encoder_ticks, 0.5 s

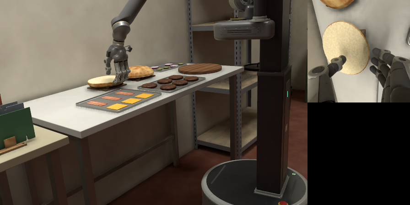R joints -33 54 2 86 -46 35 -110, 671 319 925, 35 -9 -93, -90 23 -37, 74, tips 0 -50 176, 30 47 178, 0 47 178, -30 47 178. Torso joints 883. Base. Camera -424 1677 1252, 51 -81 -28, -86 -51 -8
1676,2667,2068,3029,1530,2441,793,74,0,-50,176,30,47,178,0,47,178,-30,47,178,883,0,0,2048

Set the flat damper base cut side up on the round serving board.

1654,2721,2043,3000,1522,2414,847,72,0,-47,176,30,47,178,0,47,178,-30,47,178,883,0,0,2048
